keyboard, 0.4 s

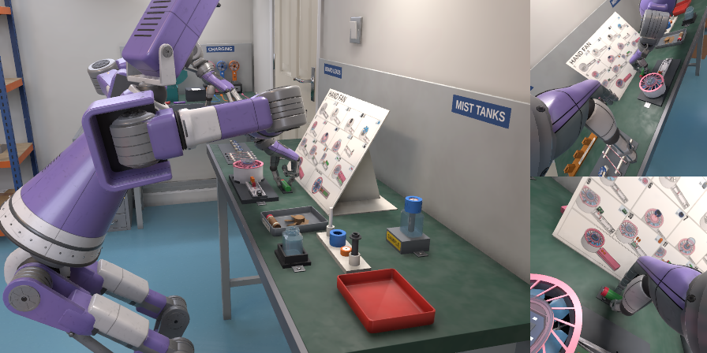R 53 459 1361, 0 100 0, 97 0 23, 5, tips 15 32 124, 16 60 125, 6 44 72, -10 40 63. L -148 293 1591, 0 100 0, -93 0 37, 96, tips 15 12 123, 21 -106 124, 4 -106 125, -13 -107 122. Base. Camera 480, 0 31 95, 100 1 0

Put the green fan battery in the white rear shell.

R> a1 r17 x5 index -1 -1 -1 middle 0 0 -4 ring 0 0 -4
